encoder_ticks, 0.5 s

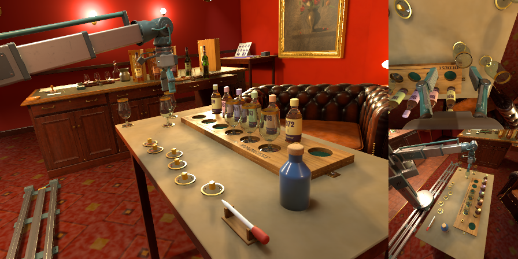R joints 39 99 167 160 0 -99 14, 655 -489 156, 0 0 -100, 80 60 0, 69. Torso joints 575. Base. Camera -310 -791 309, 93 21 -31, 19 -98 -9
2491,3170,167,160,2048,924,2211,69,575,0,0,2048

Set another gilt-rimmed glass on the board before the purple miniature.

2468,3166,165,158,2051,928,2235,69,575,0,0,2048
